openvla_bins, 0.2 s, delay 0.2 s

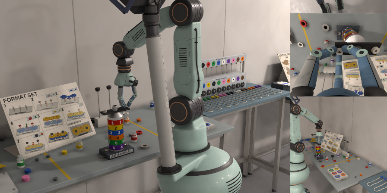R -90 33 1571, 2 96 27, -100 4 -8, 14, tips 0 -13 146, 15 9 147, -13 8 147. Base. Camera 1539, -2 -96 -27

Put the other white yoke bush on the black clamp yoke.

128 129 128 128 128 128 1 128 128 128 128 128 128 128 128 128 128 128 128
